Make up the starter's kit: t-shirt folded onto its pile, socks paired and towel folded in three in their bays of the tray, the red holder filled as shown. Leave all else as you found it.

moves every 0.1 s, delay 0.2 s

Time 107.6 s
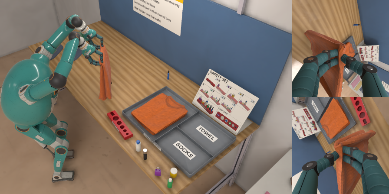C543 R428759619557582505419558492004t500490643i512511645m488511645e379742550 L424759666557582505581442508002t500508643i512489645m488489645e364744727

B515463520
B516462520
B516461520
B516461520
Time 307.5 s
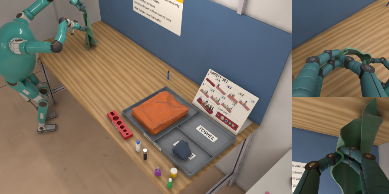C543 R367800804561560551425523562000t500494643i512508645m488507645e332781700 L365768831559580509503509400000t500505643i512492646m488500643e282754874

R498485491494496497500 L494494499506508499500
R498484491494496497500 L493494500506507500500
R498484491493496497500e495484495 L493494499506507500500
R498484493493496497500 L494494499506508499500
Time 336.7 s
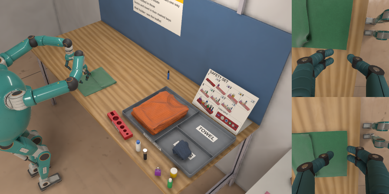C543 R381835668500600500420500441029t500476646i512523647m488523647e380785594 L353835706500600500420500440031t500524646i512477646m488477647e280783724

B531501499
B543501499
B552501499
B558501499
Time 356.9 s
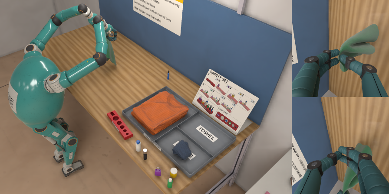C543 R442769714540582541432557453000t500495645i512504646m488504646e426757624 L416769751551582525435556449000t500507642i512490646m488489646e324756760

hold
hold
hold
hold
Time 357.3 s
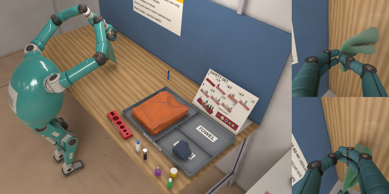C543 R442769714540582541432557453000t500495645i512504646m488504646e426757624 L416769751551582525435556449000t500507642i512490646m488489646e324756760

hold
hold
hold
hold
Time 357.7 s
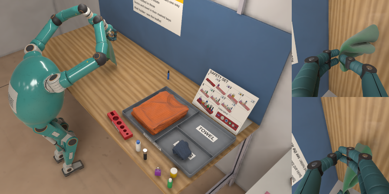C543 R442769714540582541432557453000t500495645i512504646m488504646e426757624 L416769751551582525435556449000t500507642i512490646m488489646e324756760

hold
hold
hold
hold
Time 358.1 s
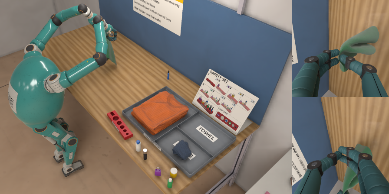C543 R442769714540582541432557453000t500495645i512504646m488504646e426757624 L416769751551582525435556449000t500507642i512490646m488489646e324756760

hold
hold
hold
hold
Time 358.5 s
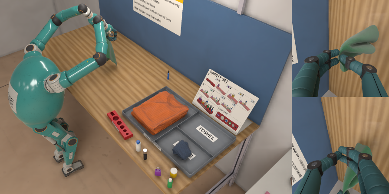C543 R442769714540582541432557453000t500495645i512504646m488504646e426757624 L416769751551582525435556449000t500507642i512490646m488489646e324756760

hold
hold
hold
hold
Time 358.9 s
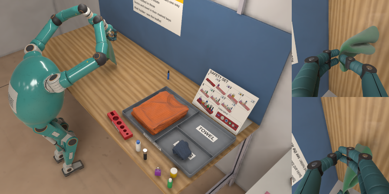C543 R442769714540582541432557453000t500495645i512504646m488504646e426757624 L416769751551582525435556449000t500507642i512490646m488489646e324756760

hold
hold
hold
hold
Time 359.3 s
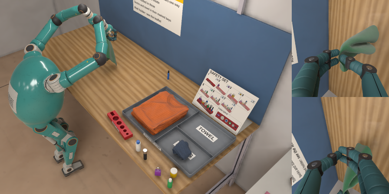C543 R442769714540582541432557453000t500495645i512504646m488504646e426757624 L416769751551582525435556449000t500507642i512490646m488489646e324756760

hold
hold
hold
hold
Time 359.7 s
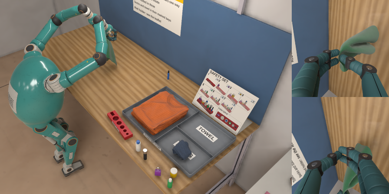C543 R442769714540582541432557453000t500495645i512504646m488504646e426757624 L416769751551582525435556449000t500507642i512490646m488489646e324756760

hold
hold
hold
hold
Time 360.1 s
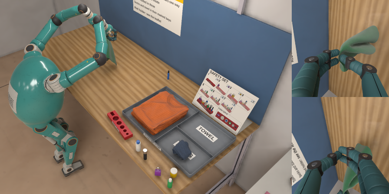C543 R442769714540582541432557453000t500495645i512504646m488504646e426757624 L416769751551582525435556449000t500507642i512490646m488489646e324756760

hold
hold
hold
hold
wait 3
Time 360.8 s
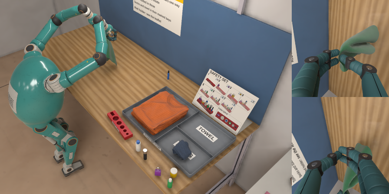C543 R442769714540582541432557453000t500495645i512504646m488504646e426757624 L416769751551582525435556449000t500507642i512490646m488489646e324756760

hold
hold
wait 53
R502500496 L502500497
R505501492500501501500 L504499494
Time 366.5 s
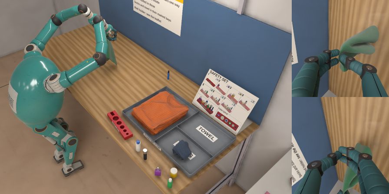C543 R442769714540582541432557453000t500495645i512504646m488504646e426757624 L416769751551582525435556449000t500507642i512490646m488489646e324756760

R508502487500502502500 L505499489500500501500
R510502483500502502500 L506500487499500501500
R510502482499502502500t500499500i500501500m500500499 L507500486499500501500
R510503482499502502500t500497500i500503500m500503500 L507499486499500501500
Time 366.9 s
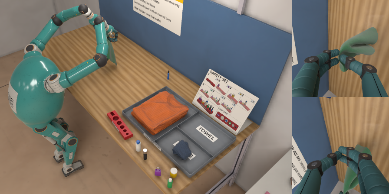C543 R445770710539583541430555455000t500495645i512504646m488504646e427757621 L417769747551582525435556449000t500507642i512490646m488489646e326756759

R509503483500502503500t500493500i500507500m500506500 L506499486499500501500
R509504483500503503500t500494501i500505501 L505500486500500501500
R509504483499503502500t500494501i500505501m500505501 L504500486500500501500
R509505484499502502500i500504500m500504500 L504500486499500502500
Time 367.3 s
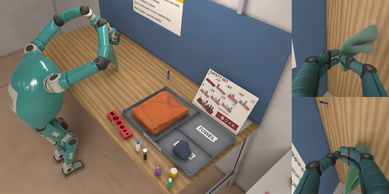C543 R449771702537584539427552457000t500491645i512508646m488507646e429759614 L420769741549584524434554448000t500507642i512490646m488489646e330755755

R508505485500502502500m500503500 L503499487
R508506486500503503500t500498500i500503500m500503500 L503499487499500501500
R507505487499503503500 L502500488
R506505487499502502500t500498500i500502500m500502500 L502500488499500501500
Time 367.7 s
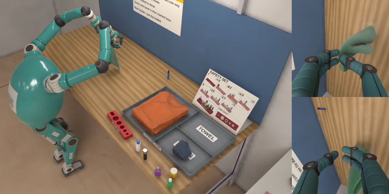C543 R453773695536586537423550459008t500487646i512512646m488512646e431761608 L422769735547585523433552448000t500507642i512490646m488489646e334754752

R505506488499502502500 L501500488
R505507489500502502500t500498500i500502500m500502500 L501500488500500502500
R504506490500503503500 L501500489
R503506491499503503500t500498500 L500500490499500501500
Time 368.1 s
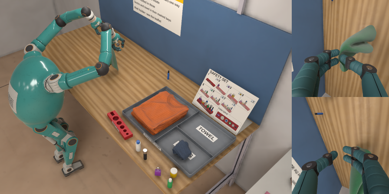C543 R455776689534587535420546462012t500485646i512514647m488514646e432762604 L422769729546586522432550447000t500507642i512490646m488489646e336753749

R503507492499503503500t500499500i500501500 L499503489499500501500
R503508493499504503500t500499500i500502500m500501500 L498506489499500501500
R503509492499505503500t500499500 L498509489499500502500
R502510492500505504500t500498500m500502500 L497511490499500502500
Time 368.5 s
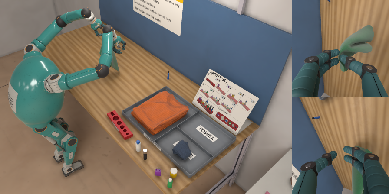C543 R457779685532589533416543465015t500483646i512515647m488515646e432764601 L422770725544587522431549447000t500507642i512490646m488489646e338752746

R502510493500505504500 L495511493
R501510493499505503500i500501500m500502500 L494509496499500501500
R501511494499505503500 L493508498498499502500
R501511494499505504500t500499500i500502500 L492509500
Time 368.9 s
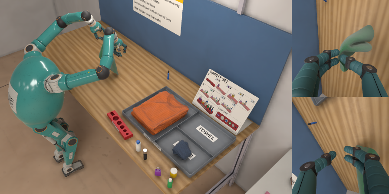C543 R458783682529591530412538472018t500482646i512517647m488517647e433765599 L420775721542588521430547446000t500507642i512490646m488489646e339754747

R501511495499505504500m500501500 L491509502499499501500
R500511496500505504500t500498500i500502500m500501500 L490508503499500502500
R500512496500505504500m500501500 L489508505499499502500
R500512497499505503500m500502500 L489509505499499501500
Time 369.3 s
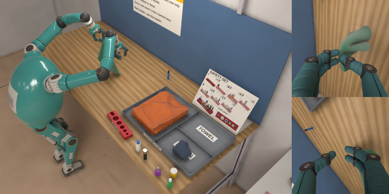C543 R458788680526593527408533478020t500481646i512518647m488518647e433767597 L417779721540589520430544444000t500507642i512490646m488489646e337755750

R499511498499505503500 L489509505499500501500
R499511500499504503500t500499500i500501500 L489508506499499502500
R499511501498504504500 L489508506499499502500
R498511501498505504500t500499500i500501500m500501500 L490508506
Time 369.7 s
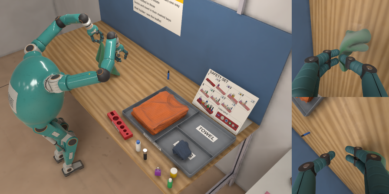C543 R458794678524594524405528485023t500479646i512519647m488520647e433769596 L412783723538591519429542443000t500507642i512490646m488489646e334757754

R497511502499505503500 L490509505499500501500
R496512503499505503500t500499500i500501500m500501500 L490509505498499501500
R496512503498505503500 L490508505499499501500
R496512504498505503500t500499500i500501500m500501500 L490508505499499501500
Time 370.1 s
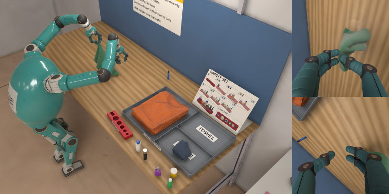C543 R457799679520596521403523492025t500478646i512520647m488521647e434770598 L407786726536591518429540442000t500507642i512490646m488489646e330760758

R496512504498505503500t500499500i500501500 L491508505
R496512505498504504500t500499500i500502500m500501500 L491508505499500501500
R496511505499504504500t500499500i500501500m500501500 L490508504499500502500
R496511505499505503500t500499500i500501500m500501500 L490508505
